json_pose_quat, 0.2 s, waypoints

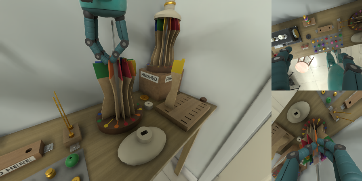R 463 -47 1023, 21 0 -98, 34 94 7, 0, tips 0 -8 145, 12 7 146, -12 7 146. L 340 322 1127, 1 -1 -100, 0 -100 1, 126, tips 0 75 145, 12 -74 147, -12 -74 147. Base. Head -19 27. Camera 194 -30 1054, 84 -29 -45, -32 -95 0
{"right": {"position": [0.463, -0.047, 1.023], "rotation": [0.106, 0.177, 0.978, 0.018], "gripper": 0.000, "thumb": [0.000, -0.008, 0.145], "index": [0.012, 0.007, 0.146], "middle": [-0.012, 0.007, 0.146]}, "left": {"position": [0.340, 0.322, 1.127], "rotation": [0.003, 1.000, 0.001, 0.005], "gripper": 0.126, "thumb": [0.000, 0.075, 0.145], "index": [0.012, -0.074, 0.147], "middle": [-0.012, -0.074, 0.147]}, "base": [0.000, 0.000, 0.000], "head": [-0.330, 0.471]}

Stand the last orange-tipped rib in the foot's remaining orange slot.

{"right": {"position": [0.463, -0.048, 1.015], "rotation": [0.105, 0.178, 0.978, 0.017], "thumb": [0.000, 0.011, 0.135], "index": [0.012, -0.009, 0.138], "middle": [-0.012, -0.009, 0.138]}, "left": {"rotation": [0.000, 1.000, 0.000, 0.000]}, "base": [0.000, 0.001, 0.000], "head": [-0.329, 0.469]}
